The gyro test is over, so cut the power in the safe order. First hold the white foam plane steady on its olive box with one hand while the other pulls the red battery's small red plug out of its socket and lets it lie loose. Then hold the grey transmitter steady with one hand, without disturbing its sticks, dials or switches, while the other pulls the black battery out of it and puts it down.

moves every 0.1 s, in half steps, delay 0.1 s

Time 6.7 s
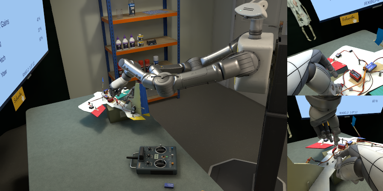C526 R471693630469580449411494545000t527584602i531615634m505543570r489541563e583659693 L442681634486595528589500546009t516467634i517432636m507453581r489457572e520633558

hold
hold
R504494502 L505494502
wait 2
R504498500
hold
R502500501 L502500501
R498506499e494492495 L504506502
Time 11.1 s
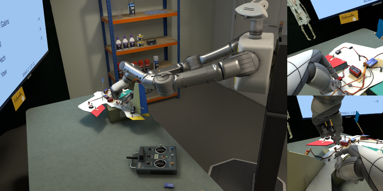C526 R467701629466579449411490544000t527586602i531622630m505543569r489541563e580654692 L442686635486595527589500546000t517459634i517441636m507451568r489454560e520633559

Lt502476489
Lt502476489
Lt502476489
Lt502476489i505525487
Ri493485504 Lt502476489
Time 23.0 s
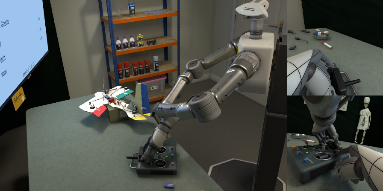C526 R512724548495580440415465460000t527586602i533623629m505543569r489541563e574650652 L486710519436577505507500600051t511496634i516404635m507453580r489457572e554626481

Ri493490504 Lt501496500i500506500
Ri493489504 Lt501496500i500506500
Ri493488505 Lt501496500i500501500
Ri493487505 Lt500493500i500507500m500500499r500500499
Lt501480499i501520498m500500497r500500497
Lt502468496i503533494m500500496
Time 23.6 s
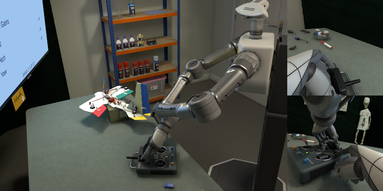C526 R512723548495580440415465460000t527586602i532622630m505543569r489541563e574650652 L486710519436577505507500600044t512491634i516409635m507453580r489457571e554626481

Lt502465495i503535493m500500496r500500497
Ri493486504 Lt502464493i503536492m500500497r500500497
Lt502464493m500500497r500500497
Ri492485505 Lt502465493m500500497r500499497
Ri492483505 Lt502465493m500500497r500499497
Lt502465494i505536492m500500497r500499497
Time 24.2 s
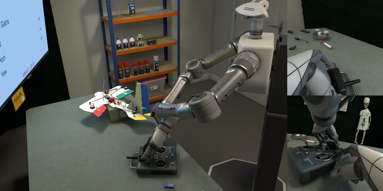C526 R512723548495580440415464460000t527586602i532622630m505543569r489541563e574650652 L486710519436577505507500600042t512490634i515411635m507453573r489456565e554626481

Ri493482505 L502494501t502465494m500500497r500499497
L502490501t501465494m500499497
Ri493482505 L502484501t502465494r500499498
Ri492481505 L502478501t502465494m500499498r500499499
L502470501t502464494m500499499r500499499
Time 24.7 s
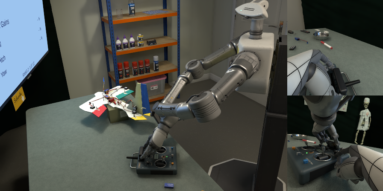C526 R511723548495580440415464460000t527586602i532620630m505543569r489541563e574650652 L486709519436577505507500600042t512490634i517411635m507452568r489454561e554626481

L504470502t502465494
Ri493481505 L502474501t501465494
L500478500t502465494
Ri493480506 L502486501t502465494i502535492
Lt502465494
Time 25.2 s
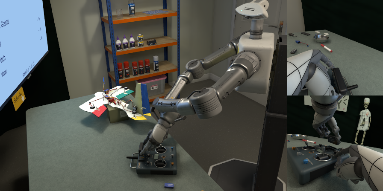C526 R512723548495580440415464460000t527586602i531620630m505543569r489541563e574650652 L486702519436577505507500600043t512490634i518411635m507451568r489454560e555621480

Ri493479506 Lt502465494
R507510503504502495500 Lt502465494
Lt502464494
Lt502464494
Ri493479505 Lt502465494
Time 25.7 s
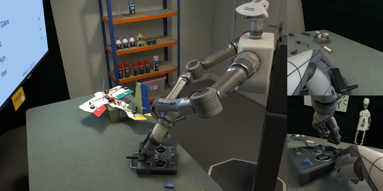C526 R511723548494579440415464461000t527586602i531619631m505543569r489541563e574651653 L486702519436577505507500600043t512490634i516411635m507451568r489454560e555621480

Lt502465494
L500498500t502465494
Lt502464494
Lt502464494
Lt502465494
Lt502465494
Lt501465494
L496496498t501464494
Ri493479504 L490496493t501464494
L477492483t501465494
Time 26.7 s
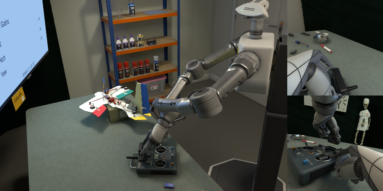C526 R511723548494579439415464461000t527586602i531619631m505543569r489541563e574651653 L485702519436577505507500600043t512490634i516411635m507451568r489454560e555621480

L462490472t501465494
L446488460t501464494
Ri493478505 L431490449t501464494
L423492443t501464494
L421496442t501464494
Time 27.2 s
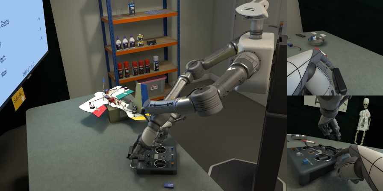C526 R511723548494579440415464461000t527586602i531619631m505543569r489541563e574651652 L471701509436577505507499600043t512490634i516411635m507451568r489454560e555618479

L426508446t501464494
Ri493477505 L434530452t501464493
L452552465t501464493
L478568481t501464494
Ri494477506 L495566496t501465494
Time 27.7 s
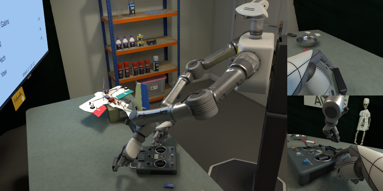C526 R511723548494579440415464461000t527586602i531619631m505543569r489541563e574651653 L454709496436577505507499600043t512490634i516411635m507451568r489454560e552624483

L504552502t500465494
L505536502t500464494
Ri493478505 L504524500t500464493
L502514501t500482498i502518498
Lt500501500i500501500
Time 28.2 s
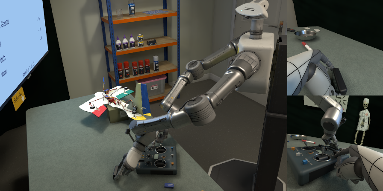C526 R511723548494579439415464461000t527586602i532618631m505543569r489541563e574651653 L454720496436577505507499600043t512491634i516411635m507451568r489454560e550632486

Li500499500
Ri492478505
Lt500499500
Lt500501500i500499500
Lt499504500i500495500m500500501r500500501
Lt499508500i500489500m500501506r500502505
Lt499506500i500492500m500502508r500501506
Ri492479505 Lt500502500m500501508r500501506
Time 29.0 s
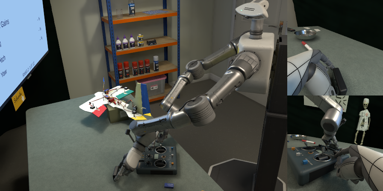C526 R511723548494579439415464461000t527586602i531618631m505543569r489541563e574651653 L454720496436577505507500600054t511497634i516403635m507452570r489454562e550633486

Lt500499500m500500506r500501505
Lr500501504
Lm500500502r500501503
hold
Lm500500501
R510506502 L502492501
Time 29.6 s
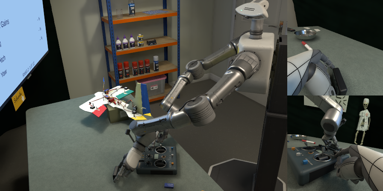C526 R511723548494579439415464461000t527586602i531618631m505543569r489541563e574651653 L454720496436577505507500600056t511499634i516399635m507453580r489457571e550633486

R506498501 L502480501
R506484501 L506460501
R511464505 L512436499
R520446518i496487502 L525422498
R530434540i498495500 L540422499
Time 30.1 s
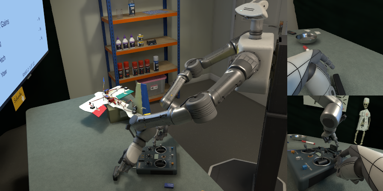C526 R511718548495580441415466461000t527586602i524600636m505543569r489541563e573649655 L455711496436576505507499600056t511499634i516399635m507453580r489457571e552628483

R536436552i502513497 L545438498
R535446549i504517497 L533458500
R525460536i507516496 L518476499
R515476525
R509486513
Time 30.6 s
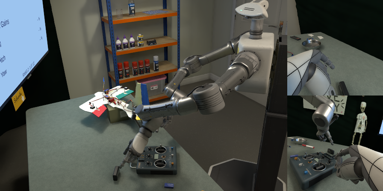C526 R518704559495581441414466461000t527586602i529617632m505543569r489541563e574649676 L463699496436576505507500600056t511499634i516399635m507453580r489457571e557615478

hold
R505496502
hold
hold
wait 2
R503500499
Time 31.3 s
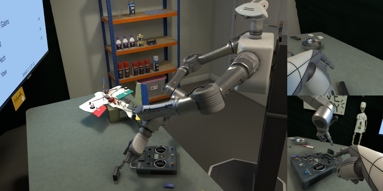C526 R519703560496581441414467460000t527586602i531618631m505543569r489541563e574648678 L463699496436577505507500600056t511499634i516399635m507453580r489457571e557615478

hold
hold
hold
hold
hold
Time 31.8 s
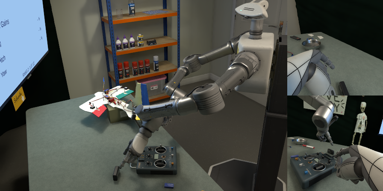C526 R518703560496581441414467460000t527586602i531618631m505543569r489541563e574648678 L463699496436577505507500600056t511499634i516399635m507453580r489457571e557615478

hold
hold
hold
hold
hold
